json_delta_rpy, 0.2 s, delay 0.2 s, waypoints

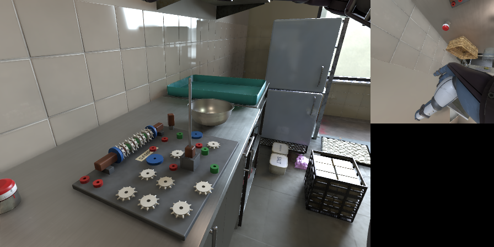R 577 -112 498, 69 43 58, 18 67 -72, 61, tips 13 -11 103, 13 89 104, 5 36 62, -8 34 56, -18 33 50. Base. Camera 156 186 372, 62 -68 -40, -74 -67 -1

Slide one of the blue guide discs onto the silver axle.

{"arm": {"position": {"x": 55.5, "y": -135.0, "z": -52.9}, "rotation": {"roll": 44.2, "pitch": 46.1, "yaw": -12.2}, "thumb": {"thumb_x": 0.0, "thumb_y": -0.1, "thumb_z": 0.0}, "index": {"index_x": -0.1, "index_y": 0.1, "index_z": 0.0}, "middle": {"middle_x": -0.2, "middle_y": 0.0, "middle_z": 0.5}, "ring": {"ring_x": 0.3, "ring_y": 0.3, "ring_z": 1.1}, "little": {"little_x": 0.8, "little_y": 0.1, "little_z": 0.4}}, "base": {"forward": 0.1, "left": 0.8, "turn_left": 0.0}}
